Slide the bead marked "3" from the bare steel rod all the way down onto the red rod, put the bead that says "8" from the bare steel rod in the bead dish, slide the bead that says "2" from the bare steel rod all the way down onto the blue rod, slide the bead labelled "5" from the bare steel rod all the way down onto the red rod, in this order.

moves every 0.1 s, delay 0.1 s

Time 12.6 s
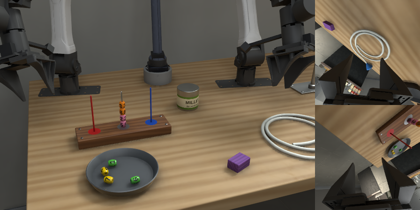C527 R429593443525589463595469491075 L584595464503584445568538562075

hold
R503500501499499500500
R508501502497498501492
R516501505493496502500
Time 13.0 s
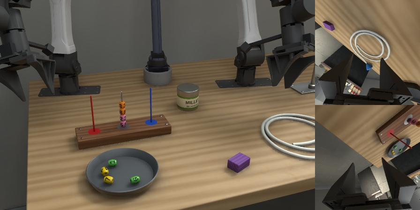C527 R430593443525589462595469491075 L584595464503584445568538562075

R525500508489493503493
R531500510487491504500
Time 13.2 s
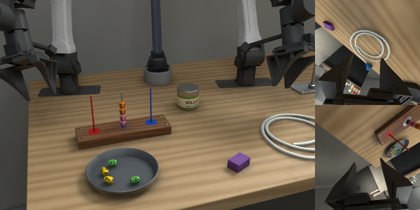C527 R432594443525588460595470495067 L584595464503584445568538562075

R534501510486490504494
R535502511486489505500
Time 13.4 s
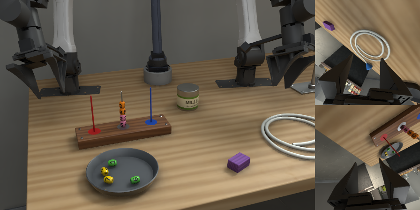C527 R438593445526585453596473504060 L584595464503584445568538562075

R535502511486490505493
R535502511486490504500
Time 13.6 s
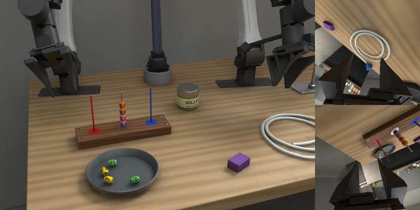C527 R446594447528580447596476514054 L584595464503584445568538562075

R535502511486490504494
R535502511485490504500
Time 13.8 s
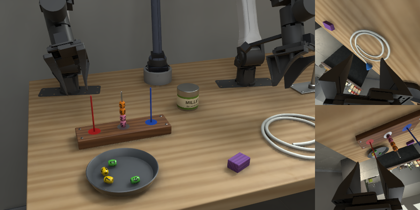C527 R453594449530576442595481524047 L584595464503584445568538562075

R534502510485490505495
R532503510486491505500
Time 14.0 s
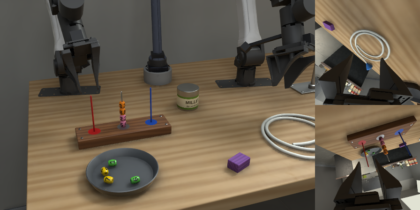C527 R460594451533570437593486533041 L584595464503584445568538562075

R529502509488492504500
R522502507491493503500
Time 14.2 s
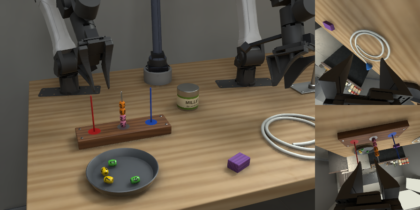C527 R467595453535565432591493541036 L584595464503584445568538562075

R515503505494495503500
R508503503496498502500
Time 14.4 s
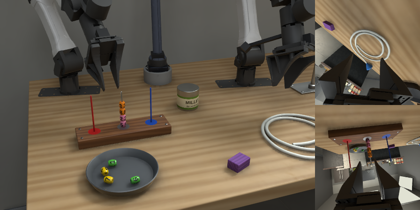C527 R472595455538561430589497546036 L584595464503584445568538562075

R503503501498500501497
R501502500500500500497
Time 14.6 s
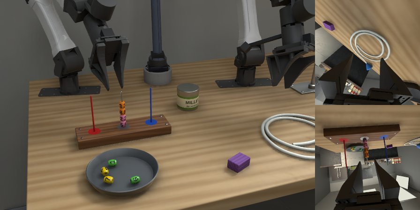C527 R473595456538559429588500548036 L584595464503584445568538562075

R501501500
R502500500
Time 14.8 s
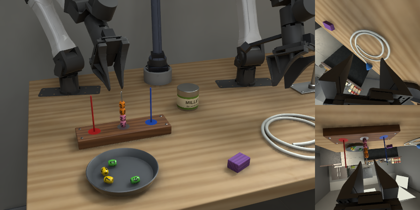C527 R474595456538559429588500547033 L584595464503584445568538562075

hold
hold
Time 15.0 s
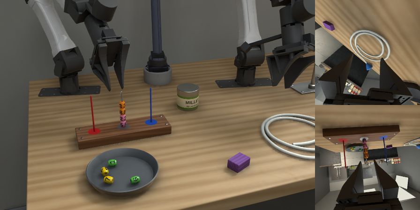C527 R474596456538559429588500548033 L584595464503584445568538562075

R502499498
R504502492501501499500
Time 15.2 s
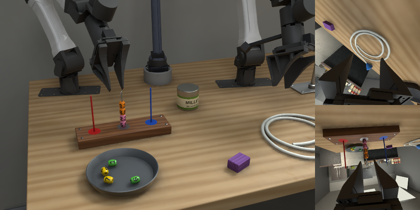C527 R474596456538559429588500548033 L584595464503584445568538562075

R508505485502502497500
R510509475503503497500
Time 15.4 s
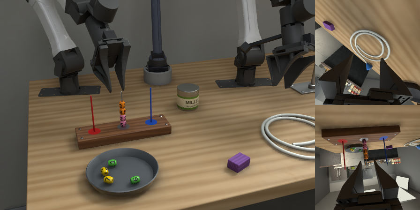C527 R475597454538560430588499547033 L584595464503584445568538562075

R511511470503503497500
R510508473
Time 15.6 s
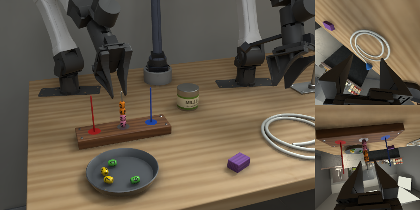C527 R477599449537561430589497545033 L584595464503584445568538562075

R507504481
R505500489
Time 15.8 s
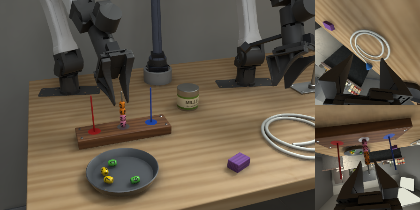C527 R478601444537562430590495544033 L584595464503584445568538562075

hold
R501500498500500500500
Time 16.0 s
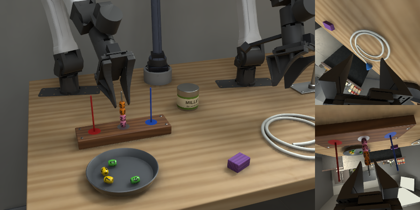C527 R479601443537561430590495544033 L584595464503584445568538562075

R500500500
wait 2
R500500499500500500478
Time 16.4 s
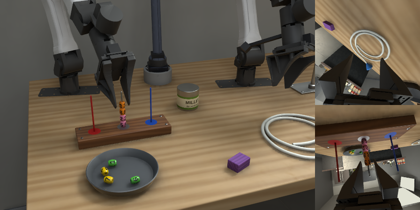C527 R479601443537562430590495544033 L584595464503584445568538562075

hold
hold
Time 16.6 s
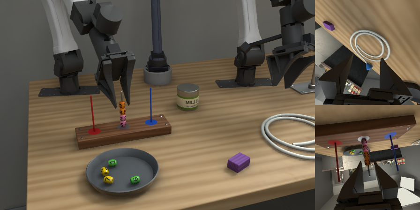C527 R479601443537562430590495544022 L584595464503584445568538562075

hold
R500495500
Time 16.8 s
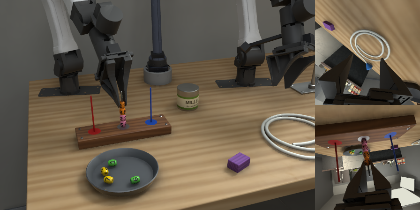C527 R479601443537562430590495544015 L584595464503584445568538562075

R501487500500500500495
R501475499
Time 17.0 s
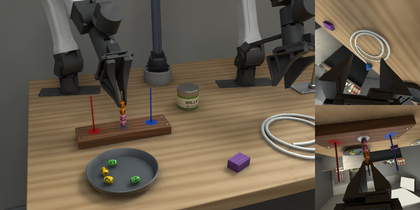C527 R479600443537562431590495544015 L584595464503584445568538562075

R501463499
R497460498499500499500
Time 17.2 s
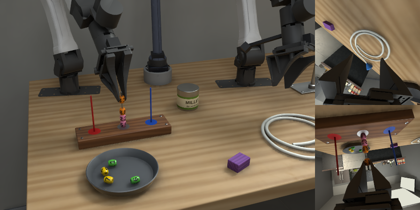C527 R479595443537562431590495544015 L584595464503584445568538562075

R489464496
R476477494
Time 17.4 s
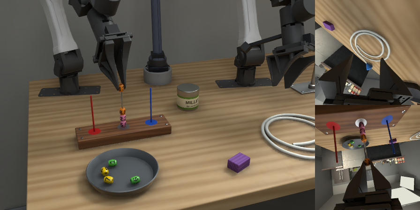C527 R478588443537562431590495544015 L584595464503584445568538562075

R462490490501500499500
R460501489
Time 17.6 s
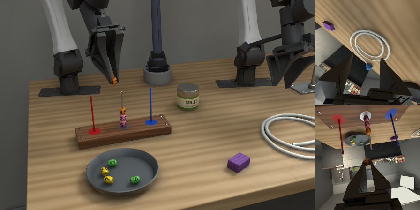C527 R473584441537562431590495544015 L584595464503584445568538562075

R470507490
R483510495499499500500
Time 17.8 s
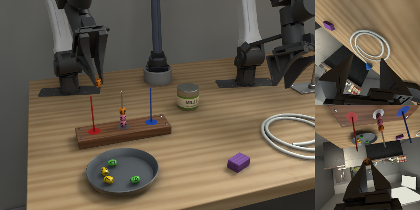C527 R465585438537562431590494543015 L584595464503584445568538562075

R492509498
R498507499
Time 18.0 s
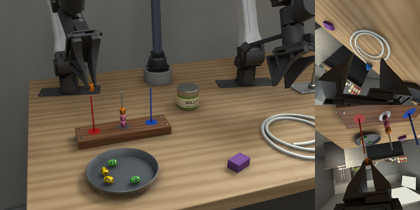C527 R462587437538562431590494544015 L584595464503584445569538562075

R500503500
hold
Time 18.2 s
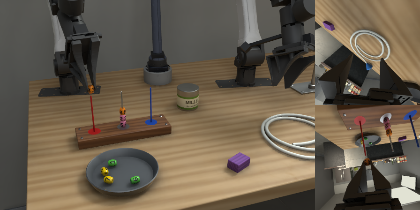C527 R462588437538561431590494544015 L584595464503584445568538562075

R499500500500500500500
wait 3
R499502501499499501500
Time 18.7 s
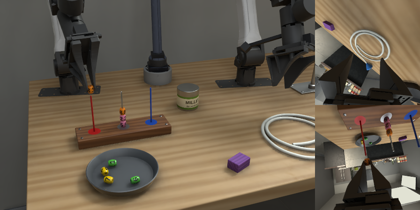C527 R462588437537561430590494543015 L584595464503584445568538562075

R498504502499498501500
R498505501499499501500
